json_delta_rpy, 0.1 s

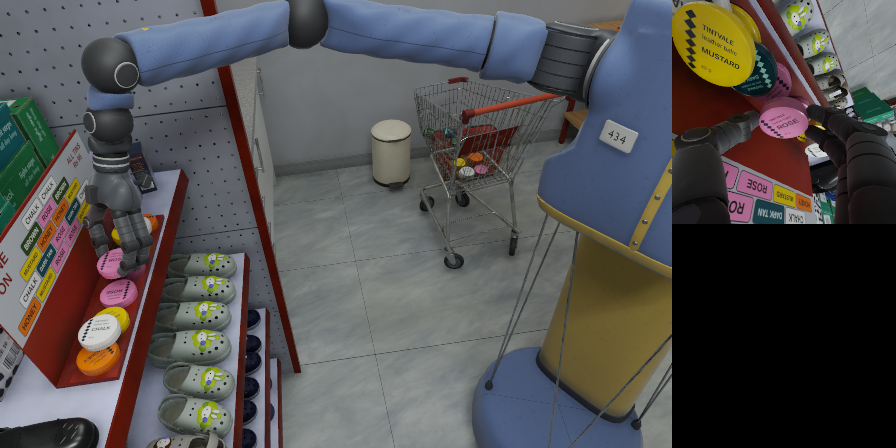R 1010 -536 1180, 35 13 -93, -37 93 -1, 59, tips 0 -43 177, 15 38 178, -15 40 178. Base. Camera 1005 260 1764, -41 -65 -64, -80 59 -8

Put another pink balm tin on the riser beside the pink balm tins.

{"arm": {"grip": 0.29}}
